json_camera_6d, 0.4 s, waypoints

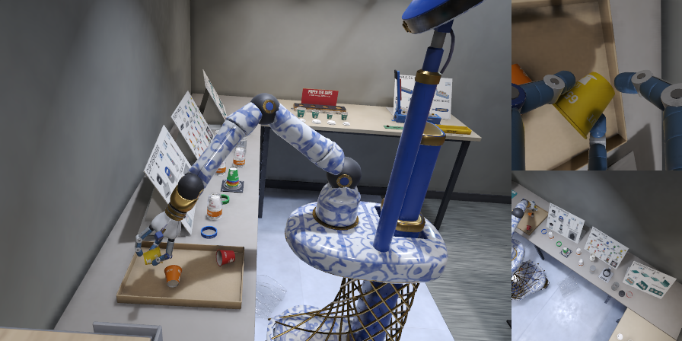R -320 252 1149, -53 82 22, -70 -57 42, 44, tips 0 -31 146, 24 13 146, -27 17 146. Base. Camera 877, 7 -88 -46
{"arm": {"position": [-0.320, 0.252, 1.149], "rotation": [-0.474, -0.071, -0.878, -0.701, -0.573, 0.425], "gripper": 0.044, "thumb": [0.000, -0.031, 0.146], "index": [0.024, 0.013, 0.146], "middle": [-0.027, 0.017, 0.146]}, "base": [0.000, 0.000, 0.000]}

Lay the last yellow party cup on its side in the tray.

{"arm": {"position": [-0.297, 0.251, 1.221], "rotation": [-0.563, -0.103, -0.820, -0.625, -0.596, 0.504], "gripper": 0.029, "thumb": [0.000, -0.028, 0.145], "index": [0.024, 0.013, 0.146], "middle": [-0.025, 0.014, 0.145]}, "base": [0.000, 0.000, 0.000]}
